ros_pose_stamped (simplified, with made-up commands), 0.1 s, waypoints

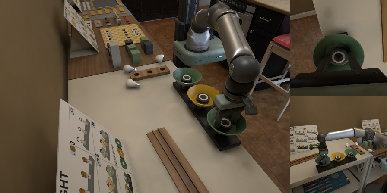R 703 -262 901, 0 0 -100, -11 -99 0, 51. Base. Camera 1055 -657 1424, -73 21 -65, 30 95 -3
pose: {position: {x: 0.7026, y: -0.2623, z: 0.9007}, orientation: {x: -0.998, y: 0.056, z: 0.000, w: 0.002}}
gripper: {position: 0.0515}
base: {forward: 0.0000, left: 0.0000, turn_left: 0.000}

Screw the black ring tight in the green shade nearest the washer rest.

pose: {position: {x: 0.7026, y: -0.2624, z: 0.9009}, orientation: {x: -0.999, y: 0.054, z: 0.000, w: 0.002}}
gripper: {position: 0.0615}
base: {forward: -0.0004, left: 0.0000, turn_left: 0.000}
